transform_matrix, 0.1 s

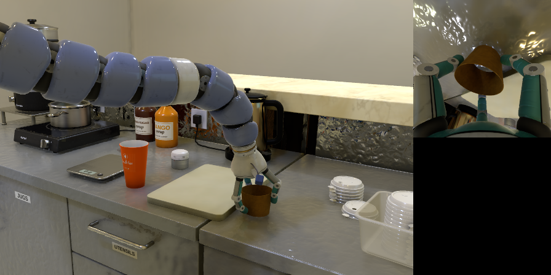R 927 -430 43, 31 -9 -94, -21 96 -17, 74, tips 0 -45 146, 39 23 146, -39 22 146. Camera 28 -849 463, 82 52 -25, 54 -84 1
matrix: -0.925 -0.214 0.315 0.927 -0.254 0.963 -0.093 -0.430 -0.283 -0.166 -0.945 0.043; gripper: 0.074; thumb: 0.000 -0.045 0.146; index: 0.039 0.023 0.146; middle: -0.039 0.022 0.146

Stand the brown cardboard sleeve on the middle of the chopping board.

matrix: -0.925 -0.214 0.313 0.927 -0.254 0.963 -0.091 -0.430 -0.282 -0.164 -0.945 0.067; gripper: 0.071; thumb: 0.000 -0.044 0.146; index: 0.038 0.022 0.146; middle: -0.037 0.021 0.146
